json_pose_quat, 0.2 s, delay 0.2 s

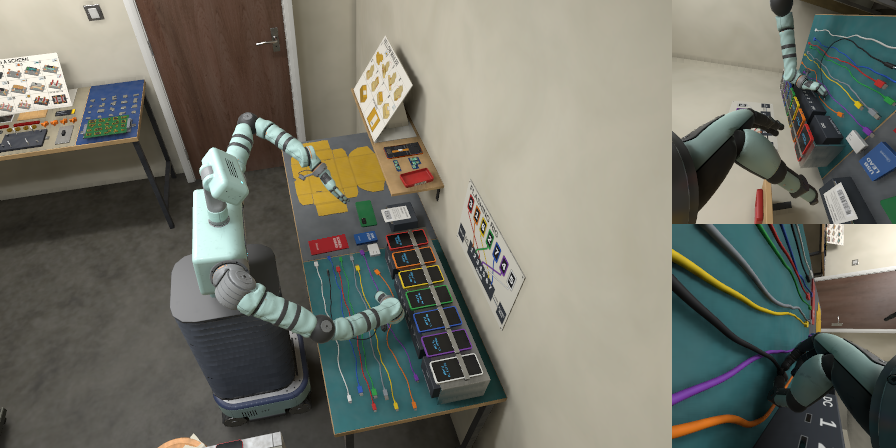R 584 -128 2, 49 32 -81, -51 86 3, 4, tips 14 27 91, 15 51 92, 5 36 63. L 470 219 275, 59 -4 -81, -18 97 -17, 81, tips 13 10 103, 18 -89 104, 3 -90 105. Base. Camera 242 -1133 1635, 10 66 -75, 98 -19 -3
{"right": {"position": [0.584, -0.128, 0.002], "rotation": [0.293, -0.247, 0.919, 0.096], "gripper": 0.004, "thumb": [0.014, 0.027, 0.091], "index": [0.015, 0.051, 0.092], "middle": [0.005, 0.036, 0.063]}, "left": {"position": [0.470, 0.219, 0.275], "rotation": [0.306, -0.113, 0.944, -0.056], "gripper": 0.081, "thumb": [0.013, 0.010, 0.103], "index": [0.018, -0.089, 0.104], "middle": [0.003, -0.090, 0.105]}, "base": [0.000, 0.000, 0.000]}

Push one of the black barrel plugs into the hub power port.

{"right": {"position": [0.584, -0.127, 0.002], "rotation": [0.293, -0.245, 0.919, 0.100], "gripper": 0.001, "thumb": [0.015, 0.029, 0.089], "index": [0.016, 0.046, 0.089], "middle": [0.005, 0.036, 0.061]}, "left": {"position": [0.471, 0.219, 0.275]}}
